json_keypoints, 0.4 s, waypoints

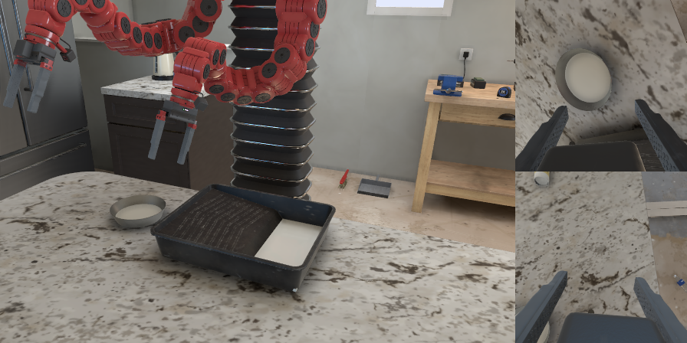R 783 -266 292, 49 -6 -87, -14 -99 -1, 80. L 594 -22 141, 37 -15 -92, -85 34 -40, 80. Camera 1414 566 507, -85 -35 -38, -39 92 1
{"right": {"points": [724.0, -258.5, 396.4, 790.0, -216.5, 292.6, 776.3, -315.5, 291.9]}, "left": {"points": [549.8, -4.1, 251.0, 551.4, -4.5, 121.0, 636.6, -38.6, 160.5]}}

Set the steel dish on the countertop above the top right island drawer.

{"done": true}
